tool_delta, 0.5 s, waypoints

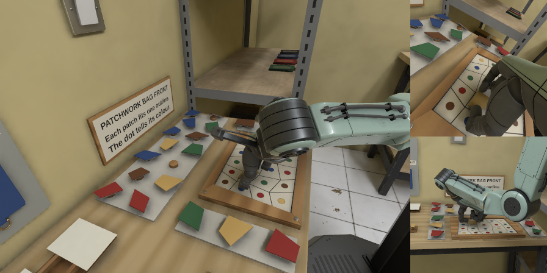R 88 377 418, -20 97 10, 34 -2 94, 19, tips 23 30 129, 23 82 130, 8 54 76, -14 51 67. Base. Camera 384, -2 53 85, 100 4 0

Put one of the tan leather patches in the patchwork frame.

R501500508502501497485t500508497i501492497m500500500r500500500 B500500500
